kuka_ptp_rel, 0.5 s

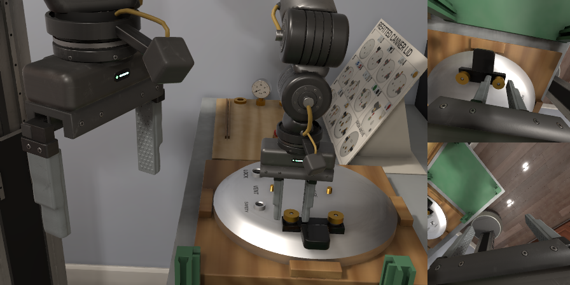R joints 100 44 -113 105 -72 3 150, 502 -329 335, 0 0 -100, 0 -100 0, 110. L joints 70 -1 -114 56 -60 -4 -96, 534 62 104, 0 0 -100, -92 -40 0, 34. Torso joints 945. Base. Camera 777 -625 567, -45 78 -43, 86 50 2

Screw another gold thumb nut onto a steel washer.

R: PTP_REL {A1 0.01, A2 -0.05, A3 0.01, A4 0.06, A5 -0.02, A6 -0.01, A7 0.10}
L: PTP_REL {A1 1.88, A2 2.90, A3 1.77, A4 6.07, A5 -2.00, A6 -1.65, A7 3.59}
